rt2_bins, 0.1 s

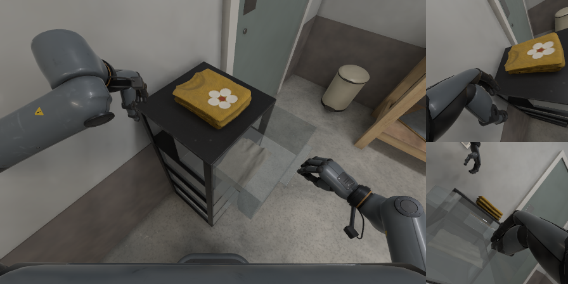R 398 -287 846, 54 39 -74, 59 45 67, 0, tips 16 42 123, 24 53 125, 6 51 124, -13 52 121. L 488 195 1042, 0 -1 -100, -100 0 0, 47, tips 17 -15 124, 26 -78 124, 6 -79 125, -15 -78 121. Base. Head 0 55. Camera 122 0 1404, 57 0 -82, 0 -100 0

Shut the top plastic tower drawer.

0 129 129 128 128 128 128 255 128 128 128 128 128 128 128 128 128 128 128 128 128 128 128 128 128 128 130 128 128 128 128 128 128 128 128 128 128 128 128 128 128 128 128 128
